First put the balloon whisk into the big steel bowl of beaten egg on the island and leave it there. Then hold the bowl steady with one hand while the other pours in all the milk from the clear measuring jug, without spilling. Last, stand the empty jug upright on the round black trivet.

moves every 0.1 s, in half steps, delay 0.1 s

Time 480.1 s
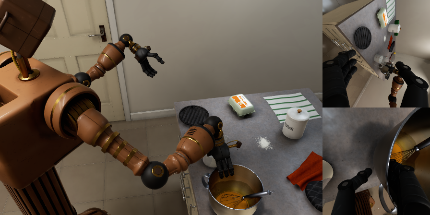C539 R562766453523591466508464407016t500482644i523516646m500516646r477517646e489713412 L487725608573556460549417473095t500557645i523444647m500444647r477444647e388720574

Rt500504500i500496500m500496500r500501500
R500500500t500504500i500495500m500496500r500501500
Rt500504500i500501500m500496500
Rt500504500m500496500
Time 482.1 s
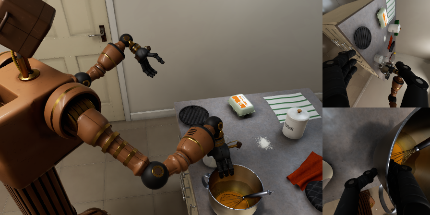C539 R562766453523591467508464407000t500496643i523512646m500510646r477514646e489713412 L487725608572556460549417473095t500557645i523444647m500444647r477444647e388720574

R498494502
R500490502496500499500
R498484502492500499500
R496478499492502499500 L496498499
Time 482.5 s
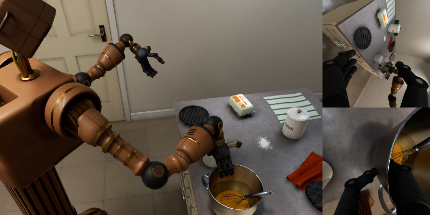C539 R563765453523590464508462408000t500495643i523512646m500510646r477514646e488715413 L488726608572556460549417473095t500557645i523444647m500444647r477444647e388720574

R498472502492502497500
R503468508490498497500
R506462513488496498500
R510456516488492498500i500482492r500489496
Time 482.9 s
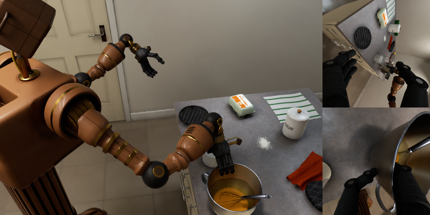C539 R563760454524588460508457410000t500494643i523515648m500510646r477511645e489717417 L488725608572556460549417473095t500557645i523444647m500444647r477444647e388720574

R515446520488488496500
R519440523488482496500i500481491m500487494r500492497 L496498499
R521440525488478496500 L496498497
R524446532490474497500
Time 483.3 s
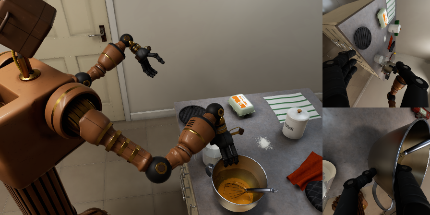C539 R568750459529587460517454413000t500492644i523514647m500509646r477511645e492718424 L488726609572556460549417473095t500557645i523444647m500444647r477444647e388720574

R526448540492468497500
R528450544492466497500 L496498501
R528452546493466495500
R521454548495464495500
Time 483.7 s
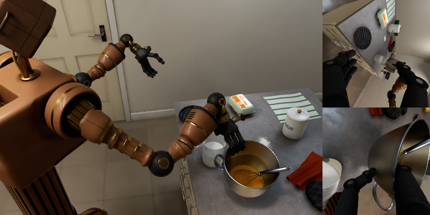C539 R575741468539586467537453420000t500492644i523514647m500509646r477511645e495718432 L488726608572556460549417473095t500557645i523444647m500444647r477444647e388720574

R515458547495464495500
R511460546495464495500
R508464546495464495500
R504466545495464493500
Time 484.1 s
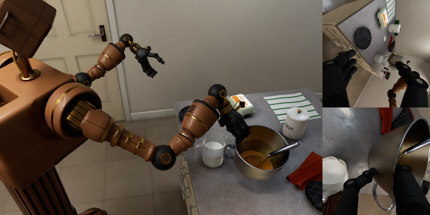C539 R580733479546586479558453433000t500492644i523514647m500509646r477511645e496718438 L488725608572556460549417473095t500557645i523444647m500444647r477444647e388720574

R497468546495464493500
R491472545495464493500
R487474545497464493500
R483478544497466493500
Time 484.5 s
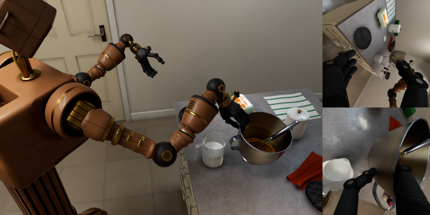C539 R580729490550586493574453452000t500492644i523514647m500509646r477511645e497718440 L488726608572556460549417473095t500557645i523444647m500444647r477444647e388720574

R478480543497466493500r500493498
R472484542497464493500
R468488542499464494500
R464490541499464494500
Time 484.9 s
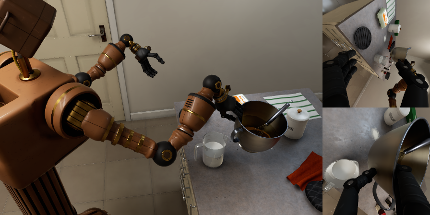C539 R576727500550586507584453474000t500492644i523514647m500509646r477511645e496719440 L488726609572556460549417473095t500557645i523444647m500444647r477444647e388720574

R459492543499464492500
R455496544499464492500
R451498543499466494500
R449500545501466494500
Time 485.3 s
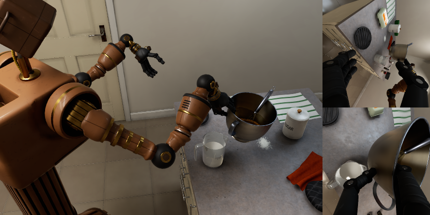C539 R568728510546586520588453498000t500492644i523514647m500509646r477511645e495721440 L488726609572556460549417473095t500557645i523444647m500444647r477444647e388720574

R449502545501464492500i500481491m500488495
R447506547501464492500
R444508549503464492500
R442510550503464494500
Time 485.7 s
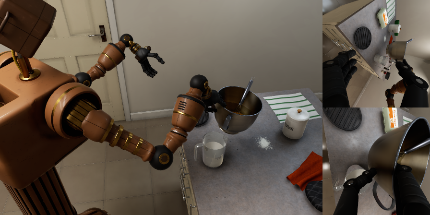C539 R557731521539586532585453522000t500492644i523514647m500509646r477511645e492726442 L488726609572556460549417473095t500557645i523444647m500444647r477444647e388720574

R444510552503466494500
R446512555503466494500
R445514557503466492500
R445516559505468493500
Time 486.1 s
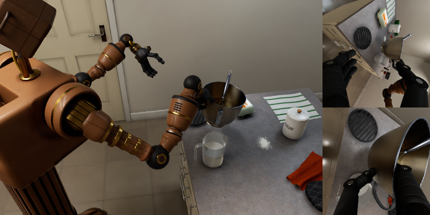C539 R545735534529586542577453544000t500492644i523513647m500509646r477511645e487733450 L488726609572556460549417473095t500557645i523444647m500444647r477444647e388720574

R447518559505468495500
R449522557505472495500
R450524555505474495500
R453526548505478495500
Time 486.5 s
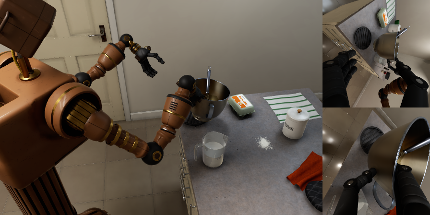C539 R533742547518586547564453561000t500492644i523513647m500509646r477511645e480740463 L488726609572556460549417473095t500557645i523444647m500444647r477444647e388720574

R458528540507482495500t500524486i500481490m500488494r500493498 L496496497
R463528531507486495500
R468528526507490495500 L497496495
R477530517507494495500 L498498498
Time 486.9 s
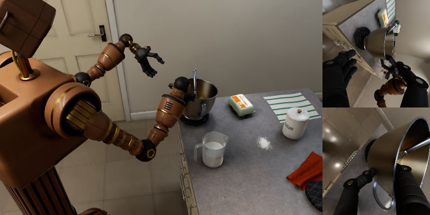C539 R524750557511586549556453569000t500492644i523513647m500508646r477512645e472744470 L487725609573556460549417473095t500557645i523444647m500444647r477444647e387720574

R484528510507496495500
R489522505
R492520501
R496520499
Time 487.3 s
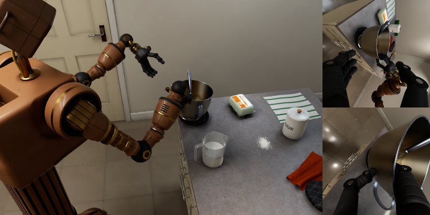C539 R522757559512585551553451570000t500493644i523513646m500509646r477512645e468747469 L488725609572556460549417473095t500557645i523444647m500444647r477444647e388720574

R498516500
R500512502502498500500
R500508502
R498502500
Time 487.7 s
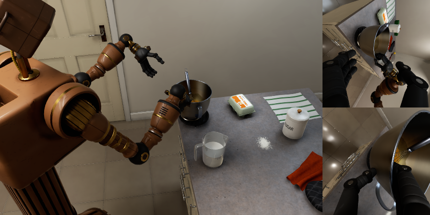C539 R522761559512585551552451570000t500493644i523511646m500508646r477512646e467748469 L487725609572556460549417473095t500557645i523444647m500444647r477444647e388720574

hold
R498498500
Rr500491496
hold
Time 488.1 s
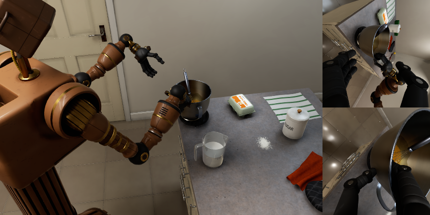C539 R522761559512585551552451570000t500493644i523511646m500509646r477512646e467748469 L487725609573556460549417473095t500557645i523444647m500444647r477444647e388720574

hold
R498494498500500500500
hold
hold
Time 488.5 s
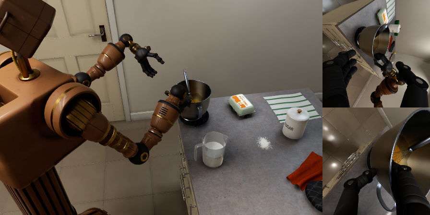C539 R522761559512586550552452570000t500493644i523511646m500509646r477512646e467748469 L487726609572556460549417473095t500557645i523444647m500444647r477444647e388720574

hold
R500500500t500514493i500490495m500492497r500494498
Rt500503499i500498500m500499500r500499500
Rt500499500i500501500m500501500r500501500
